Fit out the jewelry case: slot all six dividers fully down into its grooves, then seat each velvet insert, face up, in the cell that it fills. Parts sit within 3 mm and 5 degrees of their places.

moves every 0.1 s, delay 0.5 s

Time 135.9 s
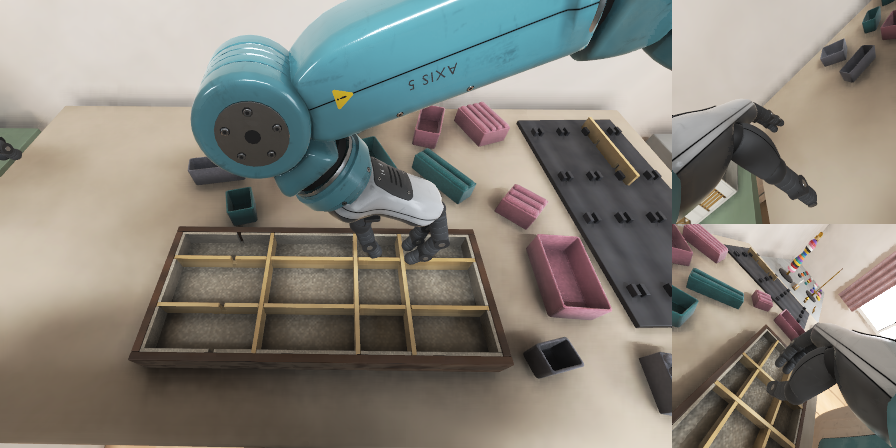C553 R519573298506600497600494504024t515527624i521566625m504566626e560505299 L396565315500600500500500400096t515512623i521394624m504394625e371555235 E500554

R549500529501500499500
R549500529
R548499529501500499500
R549500529e530512492
R549500529
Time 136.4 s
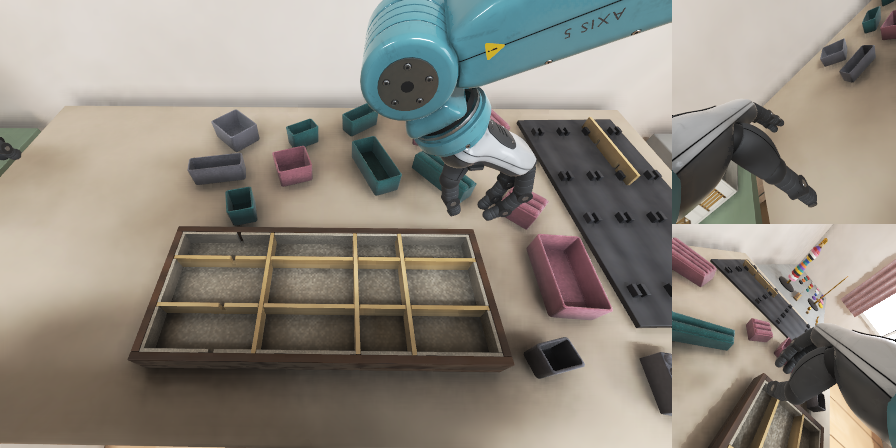C553 R548572315507600497600493503024t515527624i521566625m504567625e579495292 L396564315500600500500500400096t515512623i521394624m504394625e371555235 E500554

R549501529501500499500
R548500529502500499500
R549500530
R549500530e515517498
R549500530501501499500e513523502
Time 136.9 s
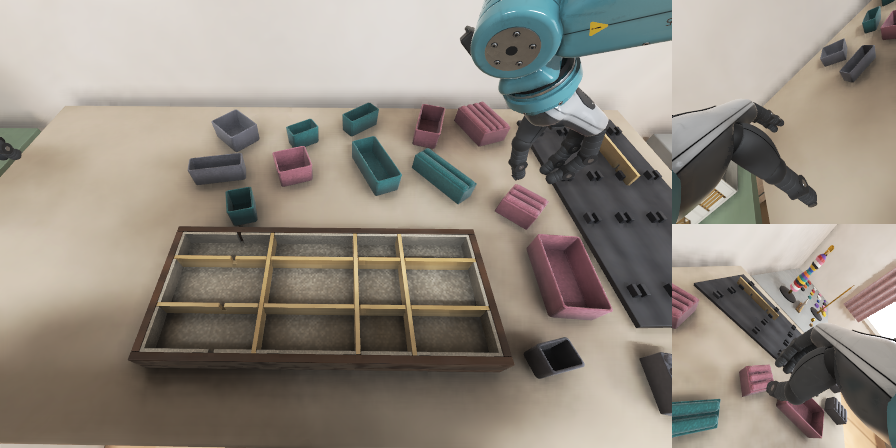C553 R574572331507600498600493503024t515527624i521566625m504567625e596499288 L396564315500600500500500400096t515512623i521394624m504394625e371555235 E500554

R549501529e509521503
R548502529502500499500e504521505 Le500500500
R546504528e501522508
R536511522
R523516515501500499500
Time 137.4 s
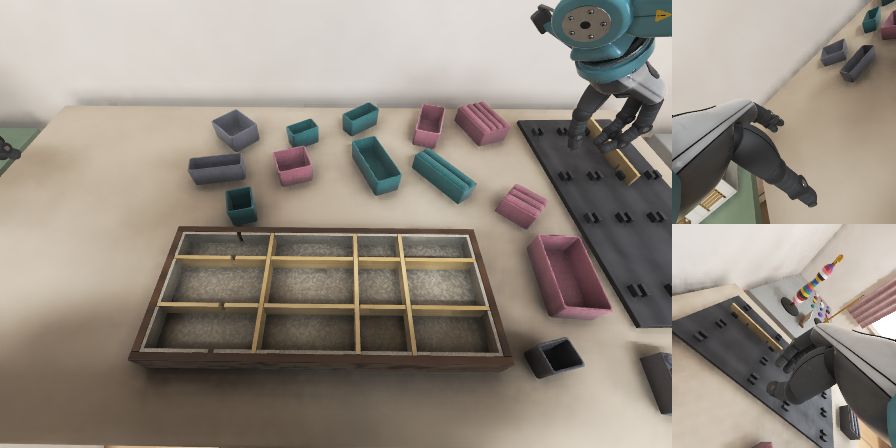C553 R600572346507600499600493503024t515527624i521566625m504567625e606505285 L396564315500600500500500400096t515512623i521394624m504394625e371555235 E500554

R510512508
R502505503501500499500
hold
hold
hold
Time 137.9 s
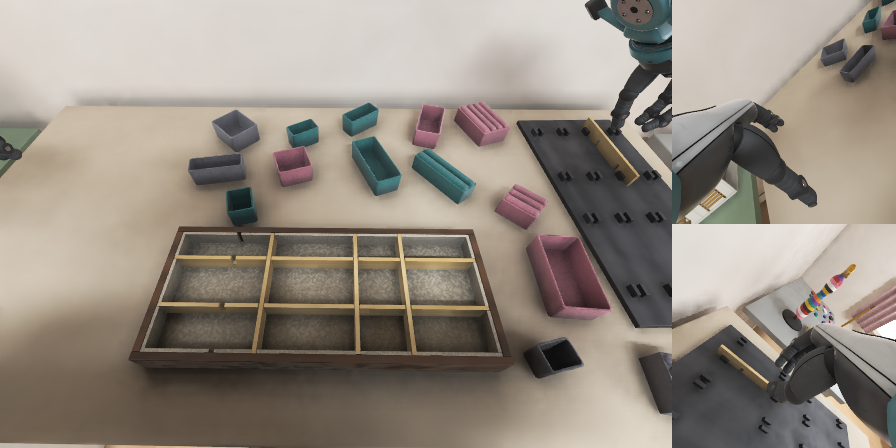C553 R623574359508600499600492502024t515527624i521566625m504567625e607517288 L396565315500600500500500400096t515512623i521394624m504394625e371555235 E500554

hold
R499515501t500504500i500495500m500496500
R498528501
R499528500t500504500i500495500m500496500
R500518500t500504500i500495500m500496500
